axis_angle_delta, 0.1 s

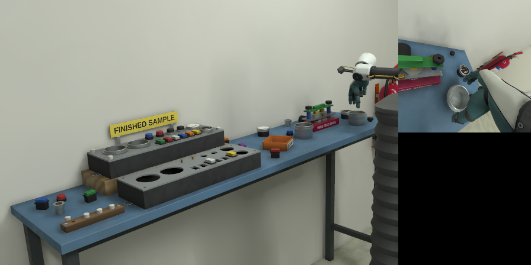R 420 -641 103, 0 1 -100, 51 -86 -1, 85, tips 15 -3 124, 24 97 125, 7 97 125, -10 40 66, -21 39 60. Base. Camera -210 1481 535, 57 -79 -24, -82 -57 -6

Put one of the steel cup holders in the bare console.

position: -0.7 -1.6 -1.2; rotation: -0.80 -0.09 -0.59 0.6; thumb: 0.0 -0.1 0.0; index: 0.0 0.0 -0.1; middle: 0.0 0.0 0.0; ring: 0.0 0.0 0.0; little: 0.0 0.0 -0.1
base: 0.0 0.0 0.0
